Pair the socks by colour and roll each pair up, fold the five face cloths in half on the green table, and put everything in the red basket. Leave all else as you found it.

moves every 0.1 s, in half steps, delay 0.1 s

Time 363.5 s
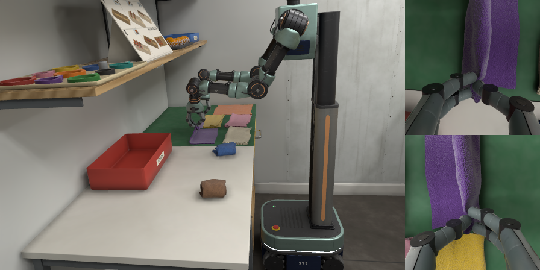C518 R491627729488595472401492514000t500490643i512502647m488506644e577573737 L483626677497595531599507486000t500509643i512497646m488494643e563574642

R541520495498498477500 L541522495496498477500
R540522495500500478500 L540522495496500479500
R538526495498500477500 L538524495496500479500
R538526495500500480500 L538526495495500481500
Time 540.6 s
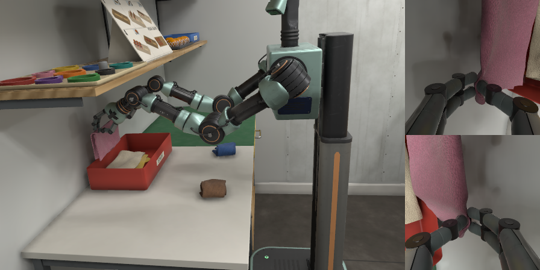C518 R395588619416554501447416508000t500484644i512500646m488501645e519587616 L388589569420554525554584492000t500514644i512499647m488499646e506587535

R530512505500500490500 L528510505497500491500
R536514504499500486500 L536514504496498487500
R540518505497500483500 L540518505497498483500
R542520503497502481500 L540518505497500483500
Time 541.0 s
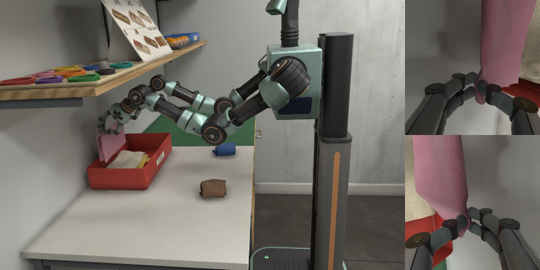C518 R401591620420561501440421509000t500484644i512500646m488500645e520589616 L394592570424561523561579491000t500514644i512499647m488499646e508588537

R540520503499502482500 L540518503497500483500
R541520499497500481500 L540518503497500481500
R541520499498500479500 L538522501496500479500
R539520499498500479500 L537520498496498479500
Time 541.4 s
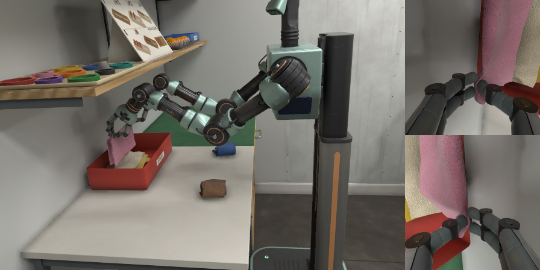C518 R409596620428570500431429511000t500484644i512500646m488500645e522591615 L401596570432570522569571489000t500514644i512499647m488499646e511590539

R538522495498500477500 L537522496496498479500t500478489
R538522495498502477500 L538522495496498477500i500520488
R536522494498502475500 L538524495494500477500
R534522494498500475500 L534522494494500477500
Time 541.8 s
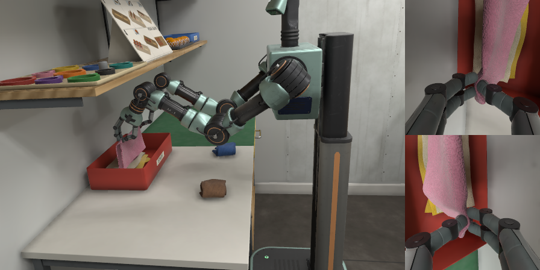C518 R418602620442581499420442513000t500484644i512500646m488500645e522591615 L410602570445581518581558488000t500514644i512499647m488499646e511590540

R532522493498500477500 L532522493496500477500
R525516496499500484500 L523514494497500483500
R515508497498500489500 L515508497498500489500
R508502499499500494500 L508504499
